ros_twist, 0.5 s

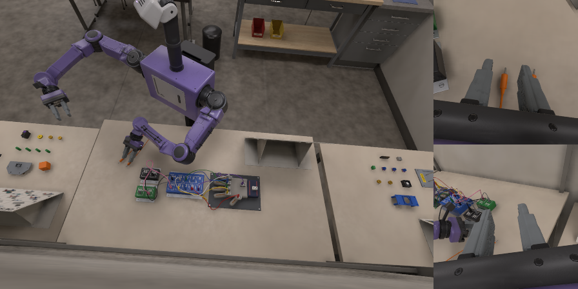R 508 -345 1118, 41 88 -24, 91 -42 0, 34. L 466 -85 864, 79 4 -61, 5 -100 0, 36. Base. Camera 636 546 1960, -43 -21 -88, -53 85 6

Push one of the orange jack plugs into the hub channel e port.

right_twist: {linear: {x: 0.000, y: 0.000, z: 0.000}, angular: {x: 0.00, y: 0.00, z: 0.00}}
right_gripper: {position: 0.034}
left_twist: {linear: {x: 0.004, y: -0.007, z: -0.053}, angular: {x: -0.02, y: 0.01, z: 0.00}}
left_gripper: {position: 0.024}
cmd_vel: {linear: {x: 0.000, y: 0.000}, angular: {z: 0.000}}
